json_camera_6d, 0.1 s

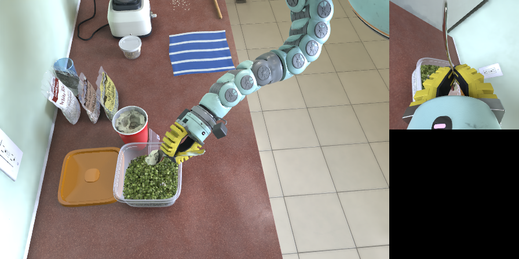R -52 55 717, -66 74 -10, -52 -56 -65, 0. Camera 802, -2 -56 -83
{"arm": {"position": [-0.052, 0.055, 0.717], "rotation": [0.538, 0.373, -0.756, -0.523, -0.556, -0.646], "gripper": 0.000}}

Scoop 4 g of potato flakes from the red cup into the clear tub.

{"arm": {"position": [-0.064, 0.051, 0.716], "rotation": [0.465, 0.289, -0.837, -0.643, -0.540, -0.544], "gripper": 0.000}}
